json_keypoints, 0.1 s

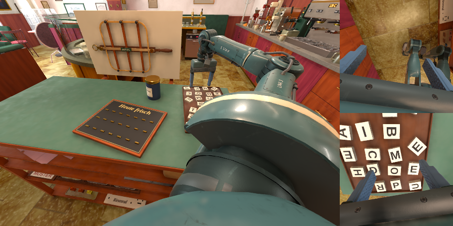R 295 -658 98, 0 1 -100, 74 68 0, 85. L 309 349 190, 0 0 -100, 0 -100 0, 110. Base. Head -55 40. Camera 78 -70 411, 44 -63 -64, -82 -57 0
{"right": {"points": [296.0, -659.0, 218.3, 256.9, -693.6, 98.2, 334.0, -622.5, 98.4]}, "left": {"points": [309.3, 349.3, 310.2, 309.4, 284.3, 190.2, 309.2, 414.3, 190.2]}, "base": [0.0, 0.0, 0.000], "head": [-0.961, 0.698]}

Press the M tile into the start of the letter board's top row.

{"right": {"points": [293.5, -657.4, 187.0, 267.7, -680.2, 67.0, 318.7, -633.2, 67.1]}, "left": {"points": [309.4, 349.4, 310.2, 309.5, 284.4, 190.2, 309.3, 414.4, 190.2]}, "base": [-0.2, 0.0, 0.000]}
